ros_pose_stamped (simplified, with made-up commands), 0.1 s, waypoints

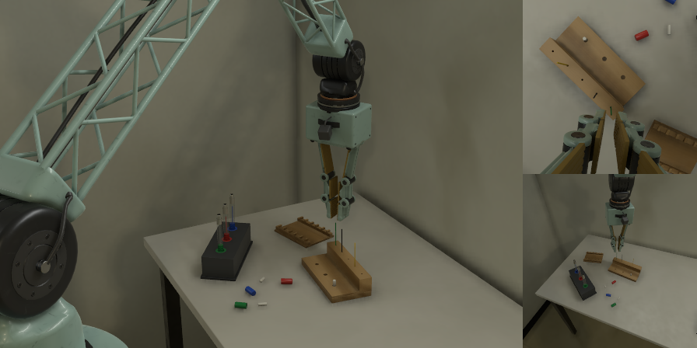R 495 -748 135, 0 0 -100, 87 50 0, 14. Base. Camera -929 69 895, 84 -38 -38, -42 -91 -3
pose: {position: {x: 0.4946, y: -0.7483, z: 0.1350}, orientation: {x: 0.501, y: 0.866, z: -0.001, w: 0.000}}
gripper: {position: 0.0140}
base: {forward: 0.0000, left: 0.0000, turn_left: 0.000}

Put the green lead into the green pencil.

pose: {position: {x: 0.4957, y: -0.7489, z: 0.1132}, orientation: {x: 0.501, y: 0.866, z: -0.002, w: 0.000}}
base: {forward: 0.0000, left: 0.0005, turn_left: 0.000}
